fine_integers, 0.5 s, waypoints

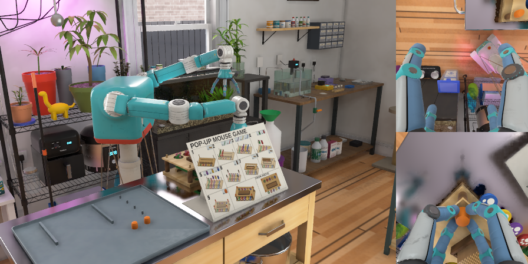R 618 -233 1018, -1 0 -100, -68 -73 0, 19, tips 0 -14 123, 16 0 123, 0 18 122, -16 0 122. L 541 94 1227, 0 0 -100, 0 -100 0, 126, tips 0 73 123, 73 0 123, 0 -73 123, -73 0 123. Base. Camera 601 -1956 1625, -10 95 -29, 100 10 -2
61763,-23318,101837,29211,-11561,-110,1905,0,-1450,12263,1637,0,12259,0,1795,12245,-1612,0,12229,54145,9397,122652,-31410,49,23,12610,0,7269,12314,7279,0,12309,0,-7273,12312,-7278,0,12309,0,0,0

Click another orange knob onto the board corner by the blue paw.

56618,-27666,105062,28948,-12227,-211,5721,0,-3620,12258,3348,0,12250,0,3399,12296,-3407,0,12282,54179,9365,122616,-31406,48,37,12610,0,7273,12312,7280,0,12308,0,-7277,12309,-7280,0,12308,3,-7,1
